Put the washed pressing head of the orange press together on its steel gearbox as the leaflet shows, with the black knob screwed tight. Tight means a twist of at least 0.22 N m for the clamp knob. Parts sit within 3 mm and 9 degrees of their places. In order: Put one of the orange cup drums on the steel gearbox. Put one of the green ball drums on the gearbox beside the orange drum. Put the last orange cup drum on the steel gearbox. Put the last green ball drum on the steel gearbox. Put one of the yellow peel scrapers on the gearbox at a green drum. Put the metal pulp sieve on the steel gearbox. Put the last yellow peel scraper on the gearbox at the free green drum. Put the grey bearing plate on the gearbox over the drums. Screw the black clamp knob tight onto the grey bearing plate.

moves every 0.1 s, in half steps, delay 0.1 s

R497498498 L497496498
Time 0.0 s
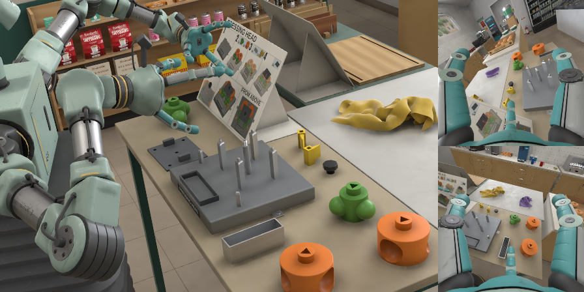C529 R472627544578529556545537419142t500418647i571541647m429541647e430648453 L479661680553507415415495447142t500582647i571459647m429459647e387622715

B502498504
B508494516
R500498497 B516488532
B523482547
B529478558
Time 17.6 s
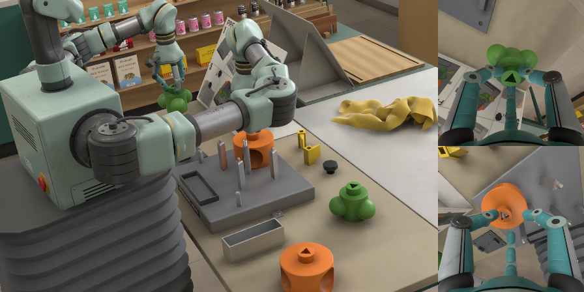C529 R499695636500600503437503422050t500467646i528517646m471517646e513651566 L442699723501600500402500518028t500522646i519489646m480489646e375655705

R524468353525500497500i501500500 L550430366500560500500m539523468e543460501
R525480346529500495500t500499500 L553440363499564502500
R523490345529500495500 L551448362499568502500
R522496344527500496500 L552454360499570502500
R523502345522500497500e503546316 L552460357497572500500
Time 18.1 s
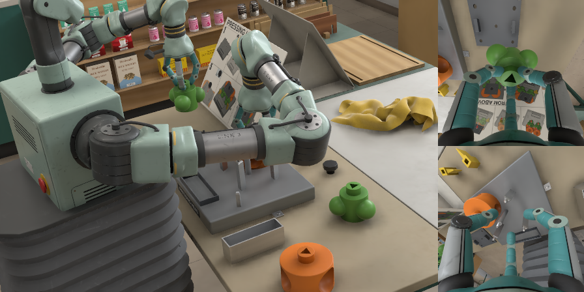C529 R504690606503597524437520425051t500466647i529517646m471517646e523658529 L453687695500600501420499560028t500521646i519489646m480488646e386647704

R525504346517500498500e487538316 L553462356497572500500
R525508346508500499500e474526326 L554468354500570500500
R525510349498500499500 L556468355500568500500
R524514351489500501500 L556474355500564500500
R524516353480500502500 L553476356497560500500
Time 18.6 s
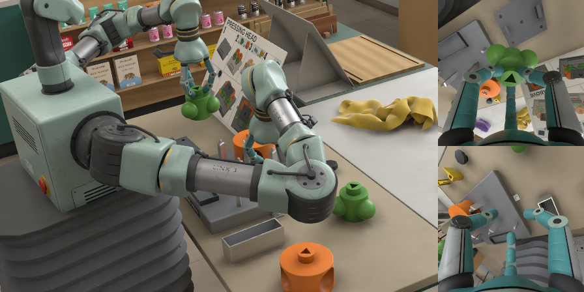C529 R510693574505596529437525426051t500466647i529517646m471517646e518662493 L464681664500600501460499592028t500521646i519489646m480488646e407643699

R524518353473500504500 L553480359498554499500
R523522355469500504500 L550484363498548499500
R524526358468500505500 L544492384500536500500
R522530359471500505500 L532500408500526500500
R523538365475500503500 L518506445
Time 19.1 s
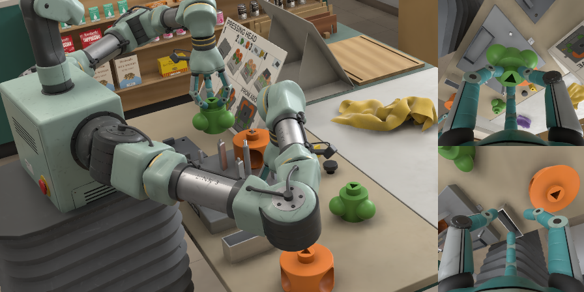C529 R515698543501600509437508423051t500466647i529517646m471517646e506656469 L475679638499600501491499600028t500521646i519489646m480488646e429640686

R519544377480500502500 L506508477498506499500
R512548407
R506546441493500499500 L496500502
R502532471
hold
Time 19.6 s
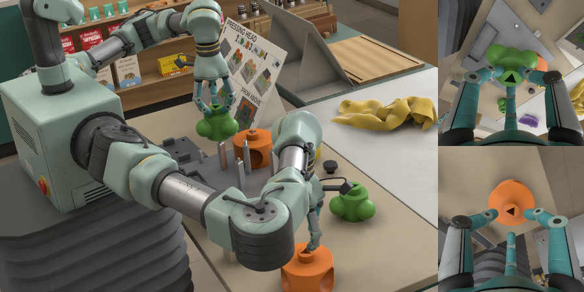C529 R518708524500600500437500422051t500466647i529517646m471517646e496653457 L476680634500600500494500600028t500521646i519489646m480488646e431641685

hold
R497498500500500500500
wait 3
Lt500468481m539524467
R496496505 L495498503
hold
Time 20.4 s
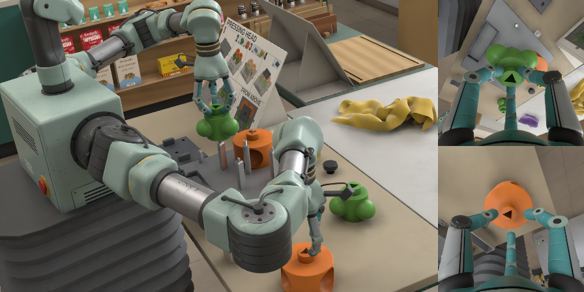C529 R519709524500600500437500422051t500466647i529517646m471517646e496653457 L476680634500600500494500600028t500521646i519489646m480488646e431641685

R496496505
hold
hold
hold
L496504502498500499500
L496514505498502499500
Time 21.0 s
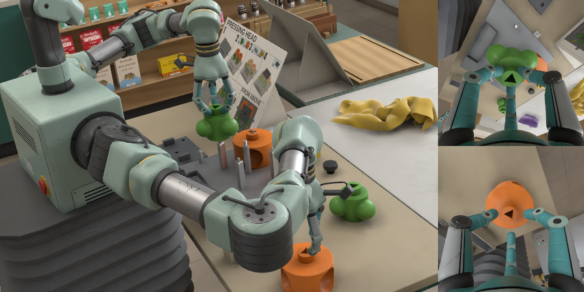C529 R518708524500600500437500422051t500466647i529517646m471517646e496653457 L476681635500600500494500600028t500521646i519489646m480488646e431641685

L496524505
L496530505498502499500
L496534502
L497532500
L497522500
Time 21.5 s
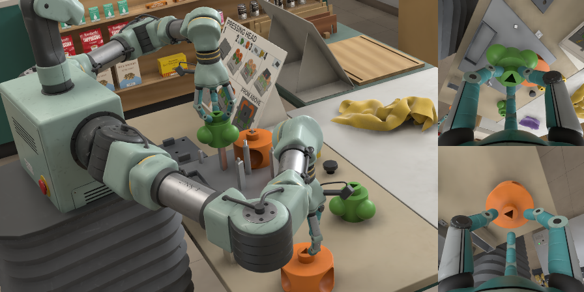C529 R518708524500600500437500422051t500466647i529517646m471517646e496653457 L476688635501600499495501600028t500521646i519489646m480488646e429647686

hold
hold
hold
hold
R499516502t500505500i496498500m503498500 L496514499
R500536503 L497532500
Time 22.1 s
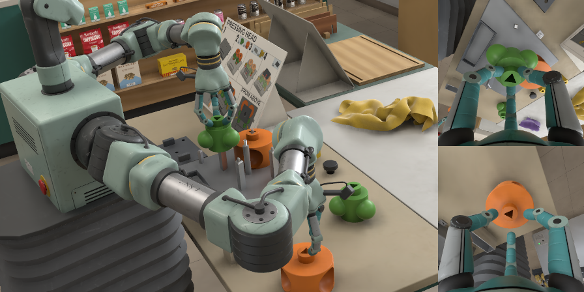C529 R519709524500600500437500422049t500467647i528516646m472517646e496653457 L476690635501600499495501600028t500521646i519489646m480488646e429648686

R500546503t500505500i496498500m503498500 L497554500
R499542502t500505500i496497500m503498500 L497562500e496558499
R497526500t500505500i496497500m503498500 L496564499e498554496
Rt500505500i496498500m503498500 L496558499
Rt500499500i496498500m503498500 L497546500
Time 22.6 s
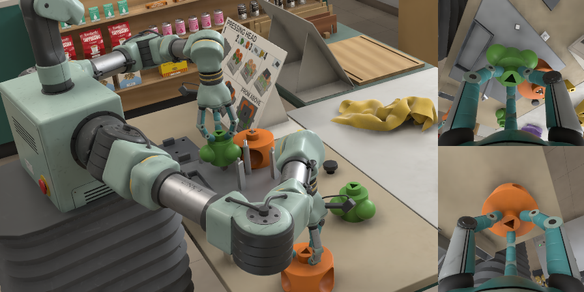C529 R519717525500600500437500422035t500475647i522513646m477514646e496655458 L476703635500600499495501600028t500521646i519489646m480488646e428658686

Rt500499500i496498500m503498500 L497532500
R497498500i501500500m504498500 L497516500
Rt500506498i494497497m505497498
Rt500515494i482490491m517491492
Rt500522490i474485484m525486485
Rt500524488i471483481m529484481
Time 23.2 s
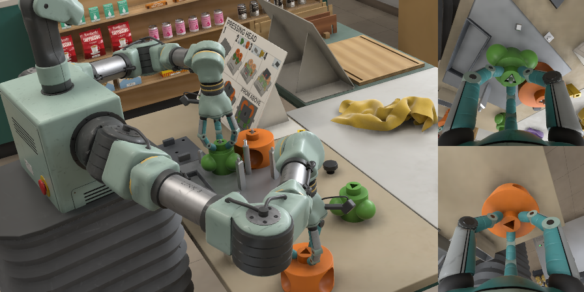C529 R519717524500600500437500422029t500477646i519511646m480512646e496655458 L476707635501600499495501600029t500522646i519488646m480488646e428661686

Rm529483481
Rt500524487i470482479m530483479 L497500500t500483492i478513487m522514487
R497494500m531482479 Lt500501500i499500500m501500500
R497488500t500525486i469482478m531482478 L497498500t500501500i501499500m499499500
R497478500t500526486i468481477m532482478 Lt500502500i502499500m498499500
R495460509500502500500t500527484i466480474m534481475 L496486502t500503500i502499500m498499500
R494442523500506500500t500530482i463478470m537479471 L496464502t500508500i507496500m494497500
R491424549500514500500i462478469m537478470 L495442519499500494500t500508500i508496500m493496500
R488414580498522499500t500530482 L493432548500500484500i506497500m495497500
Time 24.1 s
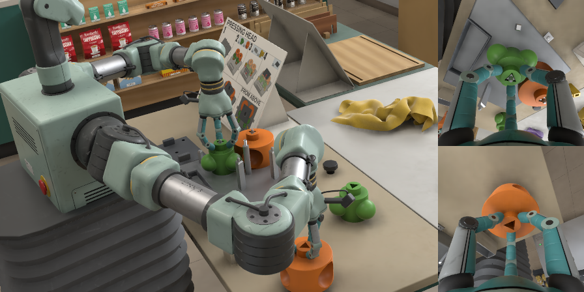C529 R519711526500600500435500424029t500478645i519511646m480512645e499655460 L476704636501600499495501600042t500530646i525485647m475485647e428658687

R485410608498530499500 L487434581500500474500
R482414629500536500500 L483442612499500463500
R480418638500542500500 L480450632499500456500
R481424640500546500500e573474655 L478458641500500449500
R481430640500548500500e561456655 L479462642499498446500
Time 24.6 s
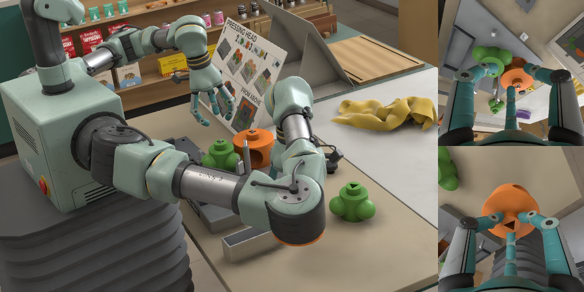C529 R516694550500600500419500441028t500478645i518511645m480512645e516655486 L474692655523597498495503600051t500533646i529483647m471483647e404656699

R479434642500548500500e549446654 L479466642501498444500
R480440645500548500500e535444655 L481472640501498447500
R481444646500548500500e522448655 L480476638502500453500
R480448648501548498500e509446653 L483482622501500463500
R480452648501546498500 L487490597500500474500
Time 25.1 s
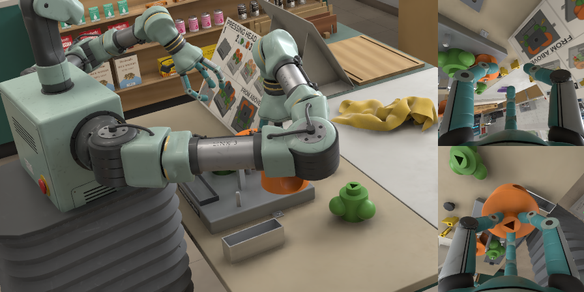C529 R513682581500600499404500473028t500478645i518511645m480512645e524644519 L472686685557582498497505600051t500533646i529483647m471483647e373663704

R482460649501542498500 L491494562500500484500
R483470647503536500500e477466645 L495496532
R485492628503530500500e474480623 L497496510501498496500
R489514598503522500500m538479470
R491528559501514498500
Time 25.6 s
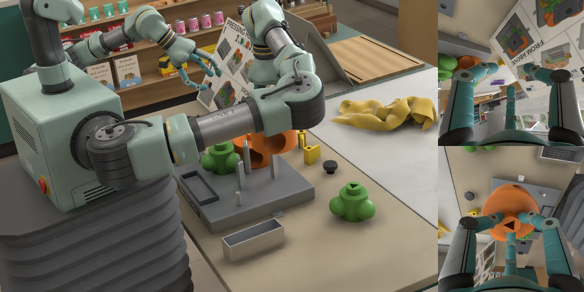C529 R510676612500600499400500501028t500478645i518512645m480512645e520637547 L471685696565576498497506600051t500533646i529483647m471483647e367664703

R496526528
R498514509
hold
R497498498502500501500
hold
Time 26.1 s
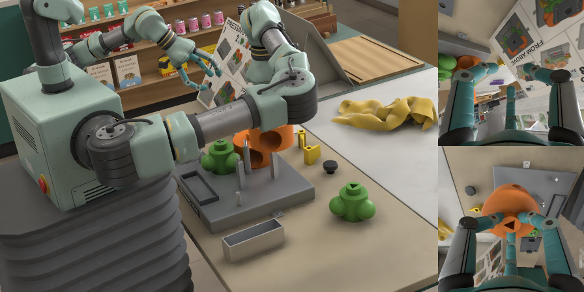C529 R509681618501600500400501505028t500478645i518512645m480512645e519640550 L471685696565576498496506600051t500533646i529483647m471483647e367664703

R498496496
L500498497
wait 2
R499496494 L501496496
R501496493 L502496491
hold
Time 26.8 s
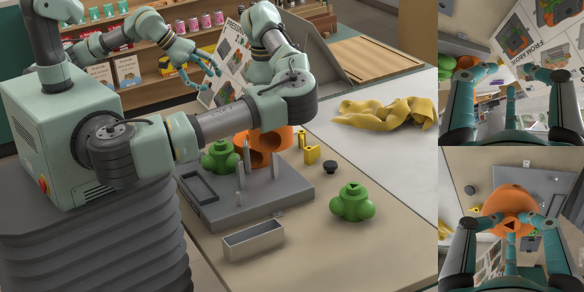C529 R509681618500600500400500505028t500478645i518512645m480512645e519640550 L471685696565576498496506600051t500533646i529483647m471483647e367664703

hold
R499496494
L500498497
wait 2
R498502496500502500500
R500510497502504501500
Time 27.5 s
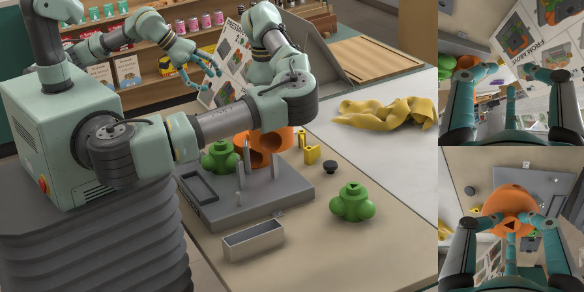C529 R509681617500600500400500505028t500478645i518512645m480512645e519640550 L471685696565576498496506600051t500533646i529483647m471483647e368664703

R500522497
R500530497
R500532497
R500532497500500500500
R500520497
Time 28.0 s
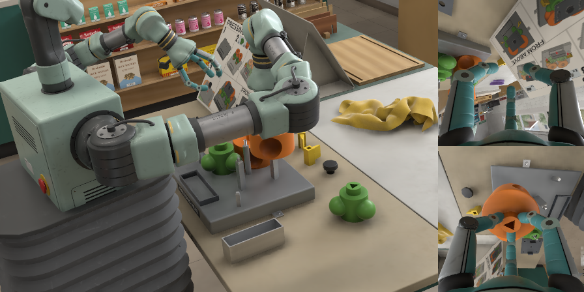C529 R509687617499600501400499507028t500478645i518512645m480512645e520645549 L471685696565576498496506600051t500533646i529483647m471483647e368664703

hold
hold
hold
R498514496
R498532496
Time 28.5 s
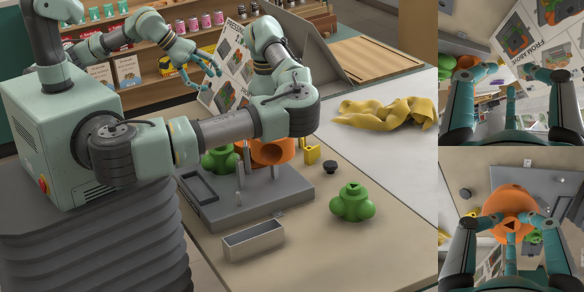C529 R509690617499600500400499507028t500478645i518512645m480512645e520647549 L471685696565576498496506600051t500533646i529483647m471483647e368664703

R498554496
R498562496
R500564497
R500556497
R500544497
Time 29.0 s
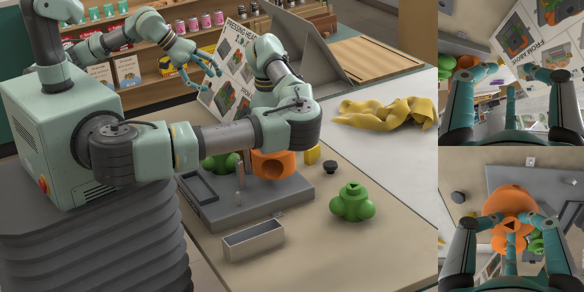C529 R509703617499600500400499507028t500478645i518512645m480512645e520656548 L471685696565576498496506600051t500533646i529483647m471483647e368664703

R497530498
R497518498t499530482m538479469
hold
hold
hold
Rt500516493i479487488m522488488
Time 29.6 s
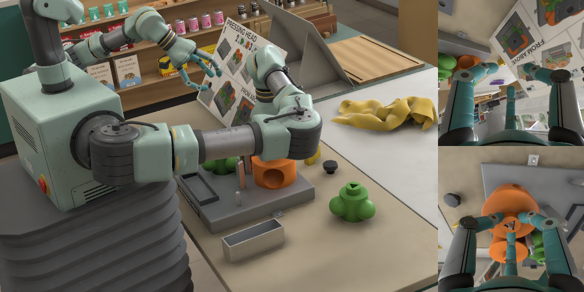C529 R509707617499600500400499507032t500476646i520512646m479513646e520659548 L471685696565576498496506600051t500533646i529483647m471483647e368664703

Rt500501500i499500500m501500500
R500496497t500499500i501501500m499501500
R500492497t500498500i502501500m498501500
R500474497t500497500i502501500m498501500
R503454492503498500500t500493500i507504500m494503500
R523438477512490497500t500493500i507504500m494503500e512476466
R548438456525480494500i506503500e519492421
R575456432544468486500
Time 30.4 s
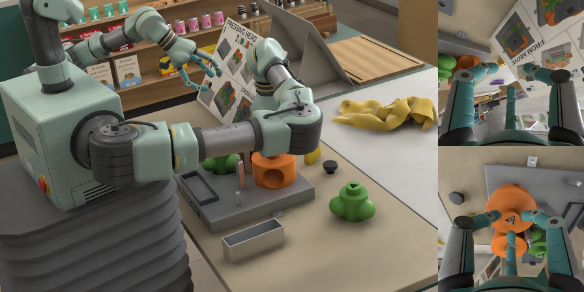C529 R511700616500600504400500504047t500468646i526516646m473516646e521655543 L471685696565576498496506600051t500533646i529483647m471483647e368664703

R596478415558458482500t500499500
R607500404550452479500
R613510403530448478500
R612520410495446483500
R610528419463448491500
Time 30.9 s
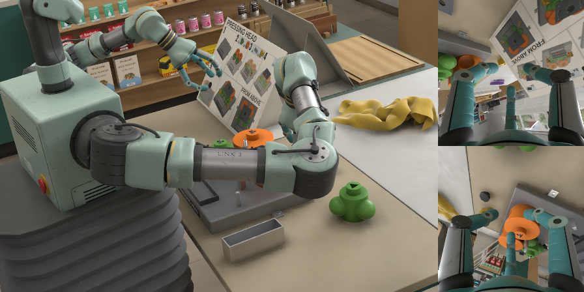C529 R532697599506594534405516474050t500467646i528517646m471517646e522661510 L472685695565576498496505600051t500533646i529483647m471483647e367664703

R605534425446452498500
R596536431442460502500
R573538443458470502500
R548536459474482500500
R523526475488490498500
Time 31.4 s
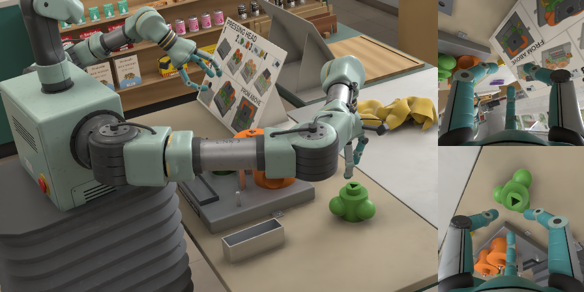C529 R552706584500600503418501443050t500467646i529517646m471517646e524651517 L472685696565576498496506600051t500533646i529483647m471483647e367664703

hold
hold
hold
hold
R498498499
